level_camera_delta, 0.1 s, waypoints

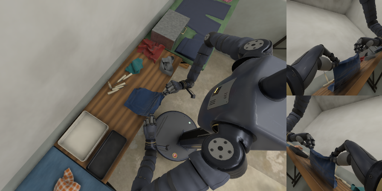R 191 771 330, -86 34 -38, -31 -94 -14, 0, tips 15 42 125, 23 50 125, 8 50 126, -10 43 56, -22 41 51. L 99 770 183, -6 34 94, 2 94 -34, 0, tips 14 -41 125, 26 -46 124, 9 -50 127, -10 -43 56, -22 -42 51. Base. Camera 876, 6 92 38, 100 -7 0

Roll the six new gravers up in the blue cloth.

R500479500500500499500t502525490i497489496m497489494r500500500l500500500 L501480500t503476490i495509496m496513493r500500500l501501501 B500500500
